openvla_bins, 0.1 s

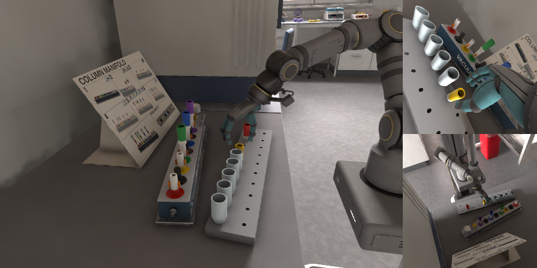R 104 13 730, 4 90 44, -99 9 -9, 45, tips 13 10 105, 20 68 105, 6 69 105. Base. Camera 431, -4 -90 -44

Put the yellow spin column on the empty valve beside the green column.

128 131 129 128 128 128 141 128 130 128 128 127 128 128 127 128 128 128 128
